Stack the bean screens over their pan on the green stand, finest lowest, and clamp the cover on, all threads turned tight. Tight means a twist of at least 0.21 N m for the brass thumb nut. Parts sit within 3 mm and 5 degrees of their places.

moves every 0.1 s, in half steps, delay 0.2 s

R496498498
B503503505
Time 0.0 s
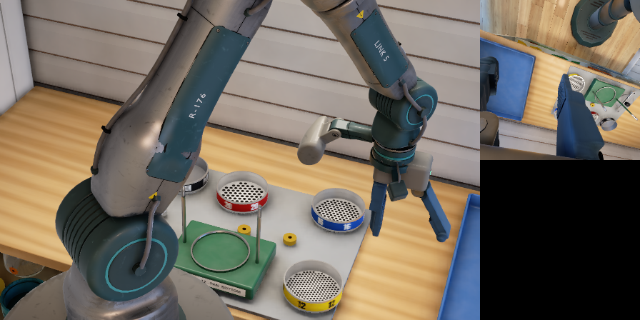C537 R564722495500600500405500532090e509586462

B511512519
R497496503 B520524537
B528534552
B533540560
B534541563
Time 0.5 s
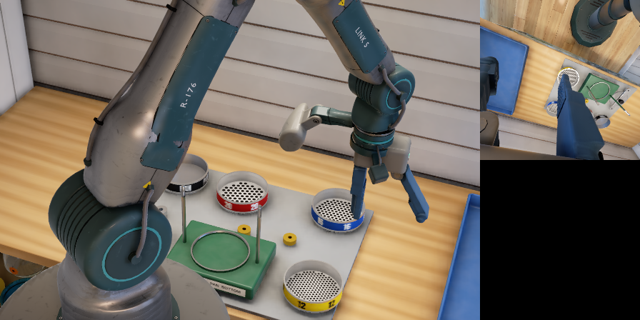C537 R554722509500600501403500524090e504586471

R500498494 B532539559
B527532549
B518522533
B508510515
hold
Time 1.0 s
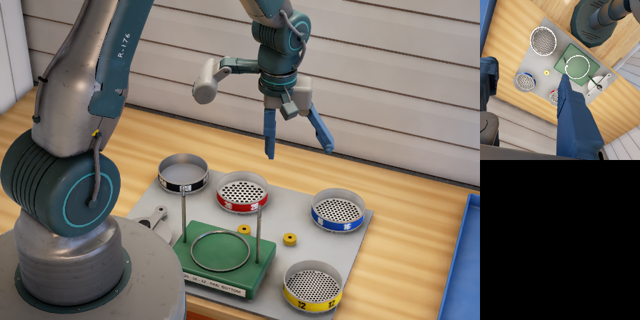C537 R518722550501600500400501503090e476586502

hold
hold
hold
hold
hold
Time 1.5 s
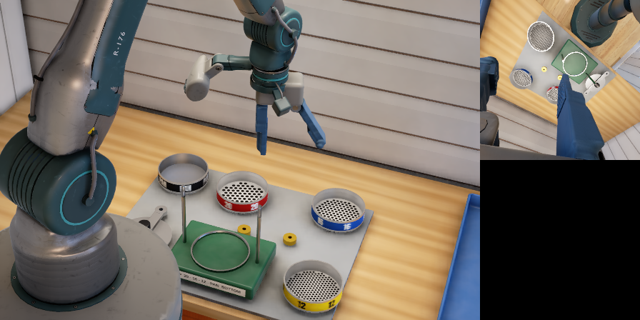C537 R518722550500600500400500502090e475586503

hold
hold
hold
R492502512500502500460
R486508526500504500460
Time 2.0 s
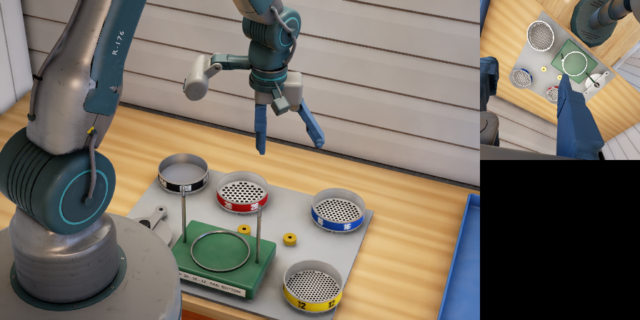C537 R518722550500600500400500502090e475586503

R477524551500516500460
R470538571500532500460
R469546578500550500468
R470546577500564500500
R470544571501572499500
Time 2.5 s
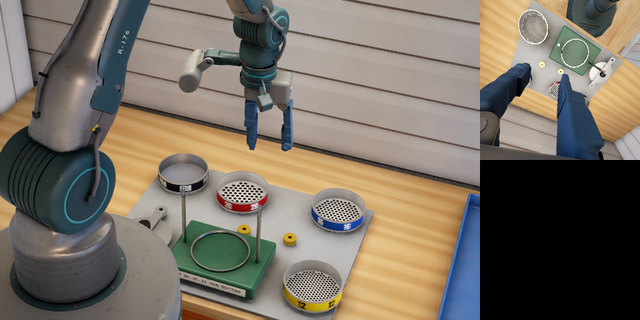C537 R513729563500600499402500520046e476591512

R470542568501574499500
R472542567503574500500
R473544568503572500500
R475544567503572497500
R472542567503572497500
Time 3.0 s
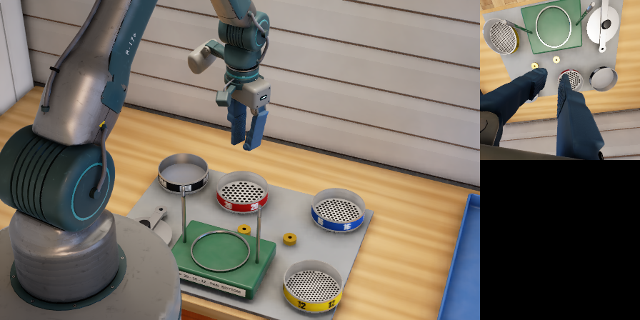C537 R505743585499600499442500581024e476606531

R472542567501574499500
R475542567501574499500
R475544567501572499500
R472544567501572499500
R473544565501572499500
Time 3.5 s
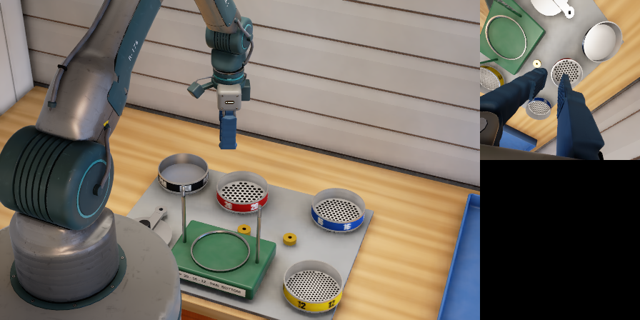C537 R499754602500600499500501600024e474617542

R473542565503572497500
R473544565501574499500
R470548568503572500500
R470558571501564499500
R472566570501552499500
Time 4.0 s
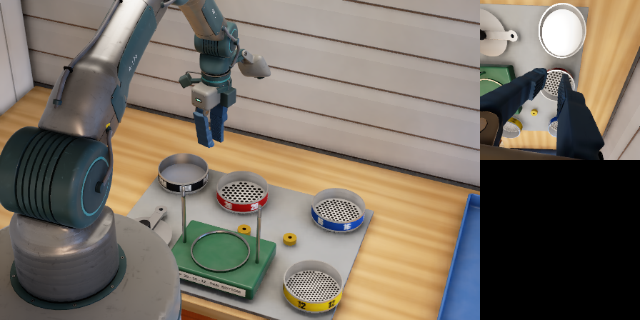C537 R492767621500600499564501577024e470635554

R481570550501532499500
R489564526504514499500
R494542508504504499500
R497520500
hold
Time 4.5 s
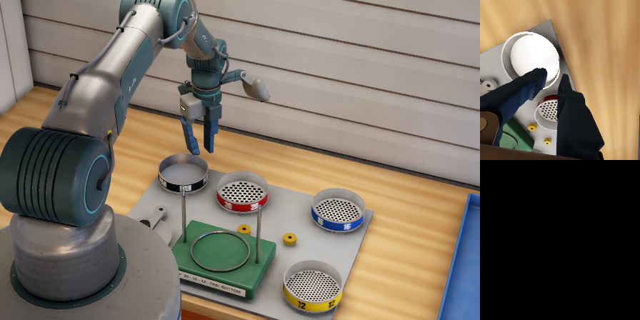C537 R487786635500600500586500551024e467662562

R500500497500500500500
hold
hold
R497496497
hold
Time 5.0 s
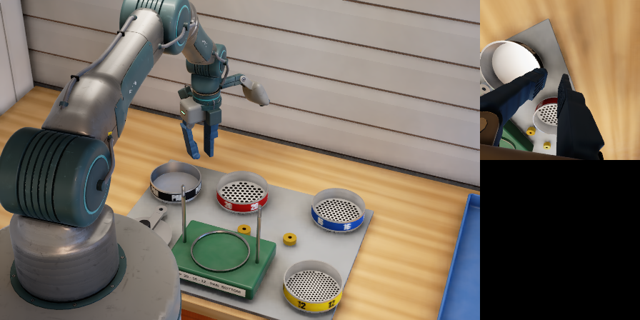C537 R487787635500600500586500551024e467663562

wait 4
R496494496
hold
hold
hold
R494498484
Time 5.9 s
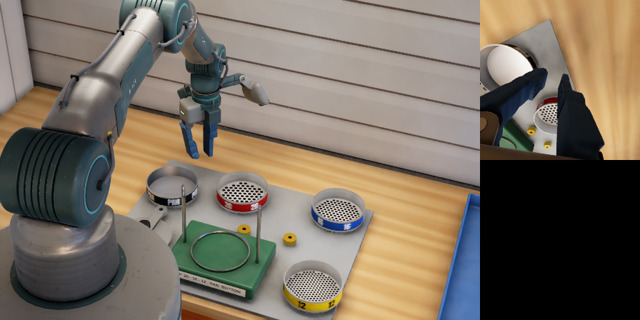C537 R487787635500600500586500551024e467662562

R486498470
R479500454
R474506445
R478516452
R486524470
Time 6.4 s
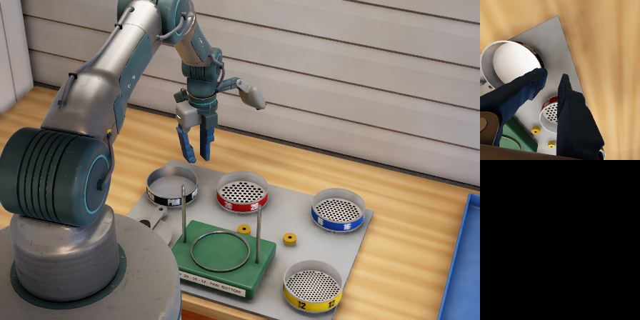C537 R484787627500600500586500551024e466654561

R492536486
R496540493
R496534496
R496522496
R496508498
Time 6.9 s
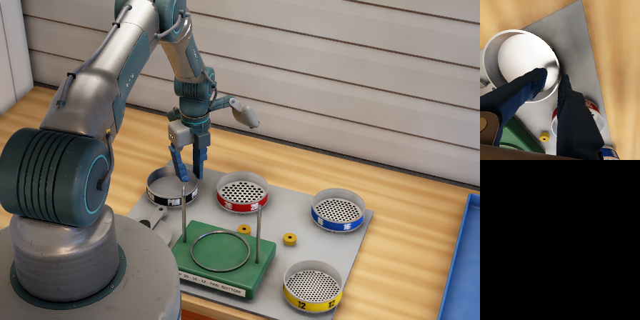C537 R481795622500600500586500551024e465658562

R497500497
hold
R499496499500500500476
hold
hold
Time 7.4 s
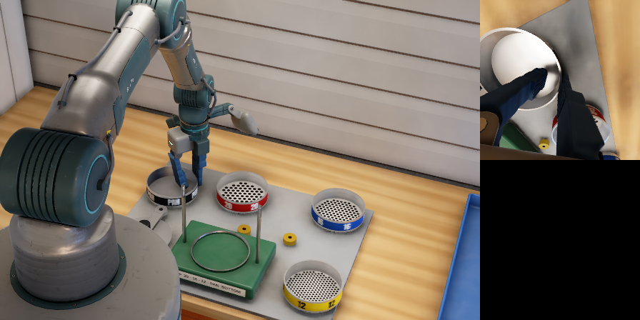C537 R481799622500600500586500551024e465660563

hold
hold
hold
hold
hold
R497482497
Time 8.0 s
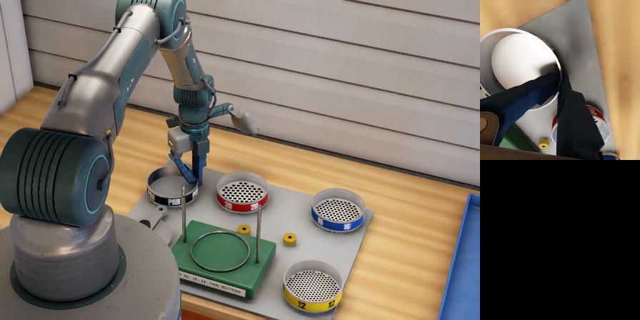C537 R481799622500600500586500551002e465661563

R499462496
R500432494500498500500
R503406489500496500500
R507394478500494500500
R511394468499490501500
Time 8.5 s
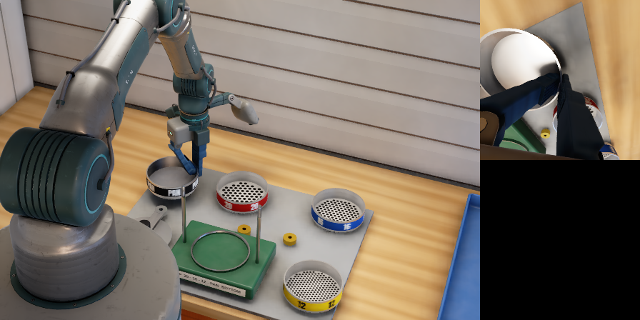C537 R481786621500600501585499553002e465648560

R517400457499486501500
R523408446499484501500
R528416433499484501500
R531422425497484500500
R534430416497482500500
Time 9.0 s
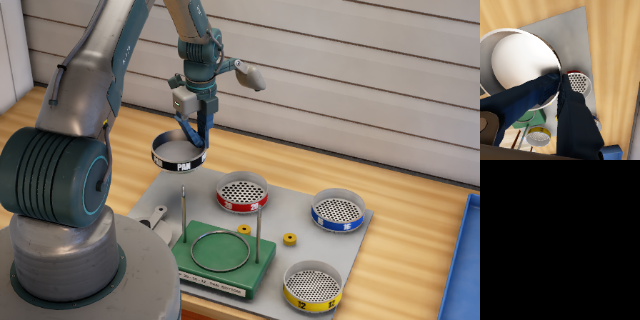C537 R487761609500600501578499563002e467623549

R537438411499482501500
R539448407499482501500
R539456404497484500500
R539466407497484500500
R537480411497484500500
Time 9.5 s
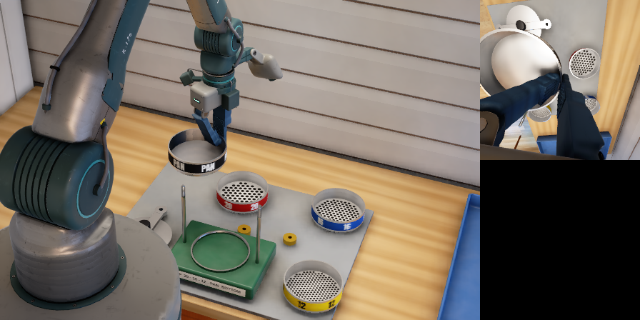C537 R496747587500600501567499574002e471607535

R531510425499486501500
R523542443499488501500
R513576464497486500500
R506596480499484499500
R502606490500488500500
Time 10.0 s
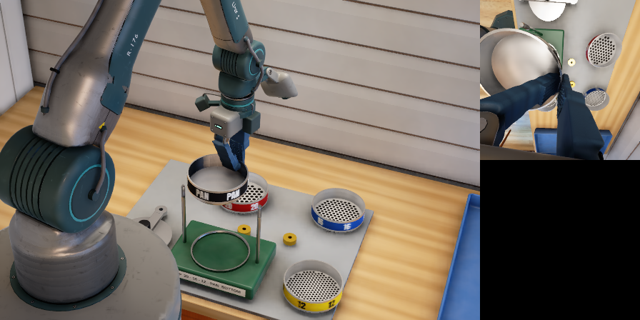C537 R505750568500600501557500582002e478602526

R499604496500492500500
R497592497
R497576497501498499500
R497546497
R497520497
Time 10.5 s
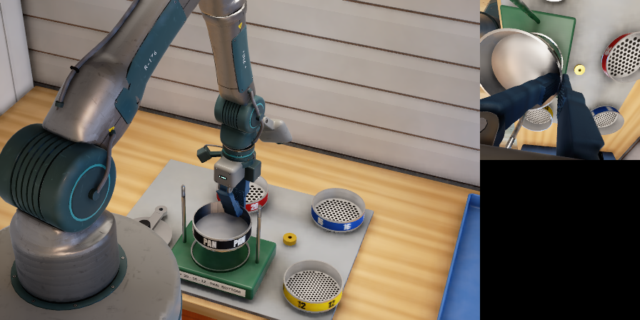C537 R505780566500600500549500587002e488625540

hold
hold
hold
R499496499499500501500
hold
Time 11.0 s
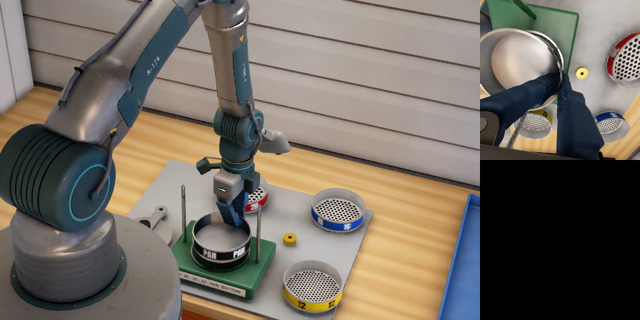C537 R505783566500600501549499587002e489627541

hold
hold
R496506501
R494516503
R496520501
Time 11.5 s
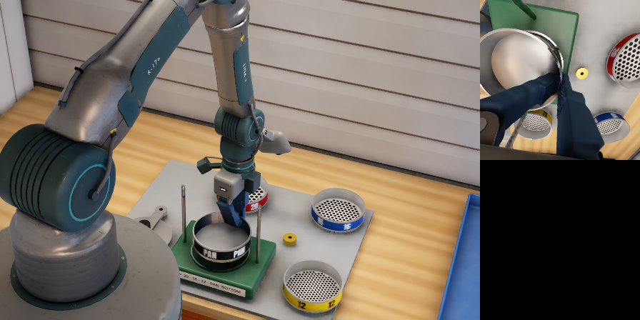C537 R505783567500600500549500587002e489628542

R496518498
R499514499
R499510499
hold
hold
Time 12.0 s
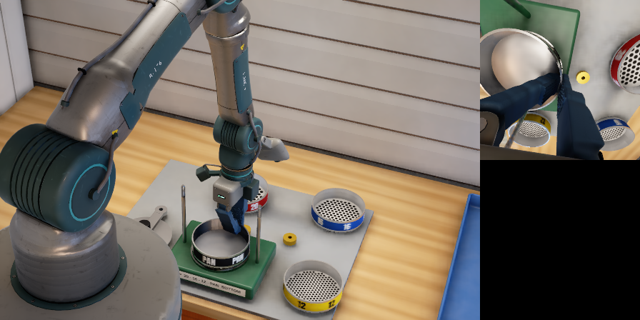C537 R505789567500600500549500587002e490632544

R497500497500500500518
hold
hold
hold
hold
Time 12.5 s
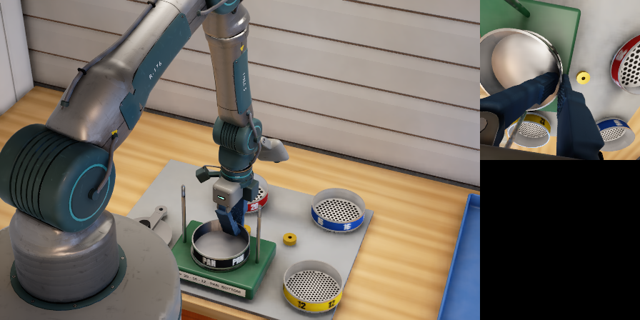C537 R505789567500600500549500587014e490633544

hold
R499494499
R500482500
R500466500
R500438500
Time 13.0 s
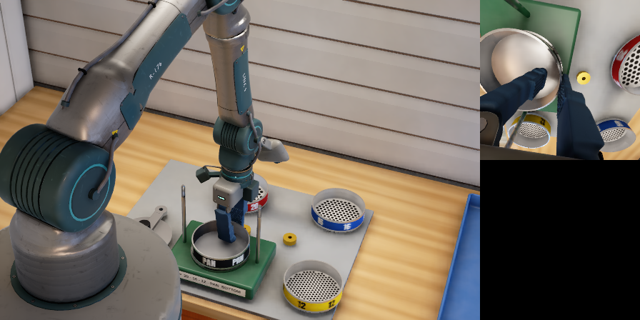C537 R505788567500600500549500587024e490632544

R501414499
R504402496
R510402493
R520410489
R529422487
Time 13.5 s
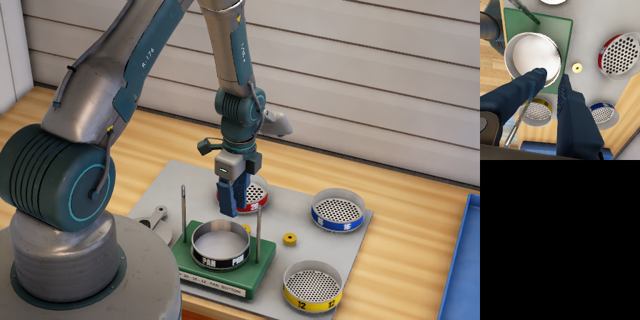C537 R506769567500600500549500587024e486619537

R539438483
R547454481
R558474474
R566492471
R576512468
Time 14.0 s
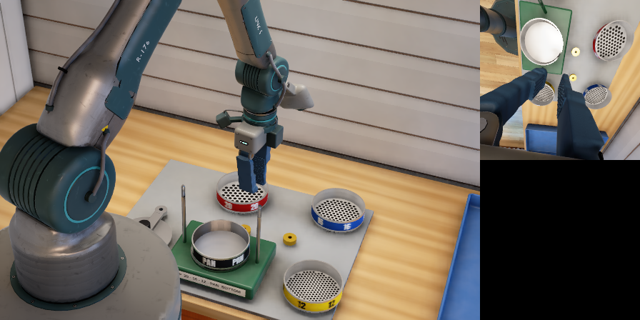C537 R518752562500600500549500587024e488606524

R582526465
R583540466
R581550466
R572560469
R560568474
